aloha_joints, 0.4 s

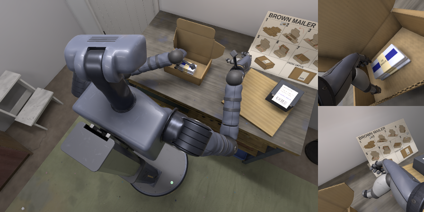R joints 18 26 -11 114 11 -61 85, 629 -235 959, 61 54 -57, 70 -71 8, 70, tips 15 4 124, 21 89 125, 4 89 125, -12 90 122, -27 89 109. L joints 43 14 -57 99 3 -99 47, 557 65 841, 3 28 -96, -100 1 -3, 85, tips 15 3 124, 20 -96 126, 4 -97 125, -13 -97 121, -27 -94 107. Torso joints 671. Base. Camera -80 -258 1722, 32 29 -90, 49 -86 -11
[0.745, 0.238, -0.997, 1.719, 0.050, -1.724, 0.814, 0.88, 0.015, 0.003, 0.124, 0.020, -0.096, 0.126, 0.004, -0.097, 0.125, -0.013, -0.097, 0.121, -0.027, -0.094, 0.107, 0.309, 0.462, -0.187, 1.987, 0.183, -1.070, 1.489, 0.73, 0.015, 0.004, 0.124, 0.021, 0.089, 0.125, 0.004, 0.089, 0.125, -0.012, 0.090, 0.122, -0.027, 0.089, 0.109, 0.671, 0.000, 0.000, 0.000]

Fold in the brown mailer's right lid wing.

[0.704, 0.237, -1.023, 1.640, 0.019, -1.641, 0.830, 0.89, 0.015, 0.003, 0.124, 0.020, -0.096, 0.126, 0.004, -0.097, 0.125, -0.013, -0.097, 0.121, -0.027, -0.097, 0.106, 0.465, 0.318, -0.241, 1.755, 0.055, -0.989, 1.551, 0.73, 0.015, 0.005, 0.124, 0.021, 0.089, 0.125, 0.004, 0.089, 0.125, -0.012, 0.090, 0.122, -0.027, 0.091, 0.108, 0.669, 0.000, 0.000, 0.000]
